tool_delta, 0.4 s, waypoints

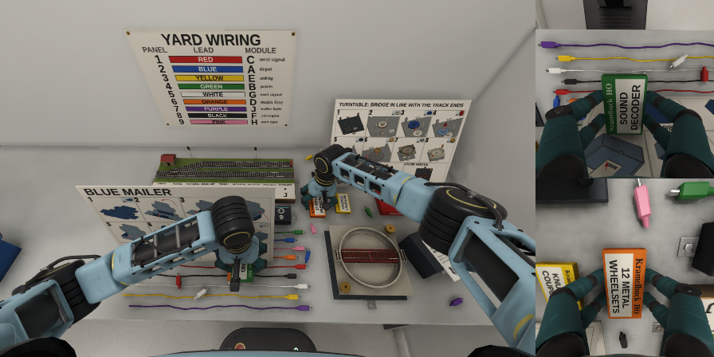R 166 688 410, 0 100 0, -100 0 2, 45, tips 19 -31 131, 19 30 131, -19 30 131, -19 -31 131. L -61 589 183, 0 100 0, -100 0 2, 49, tips 19 32 131, 19 -33 131, -19 -33 131, -19 32 131. Base. Head 1 53. Camera 1503, 0 80 60, 100 0 0

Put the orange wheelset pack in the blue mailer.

R499500449500500500485t500510498i500483496m500482496r500517496 L500500500500500500485t500489498i500516497m500517497r500483496 B500500500
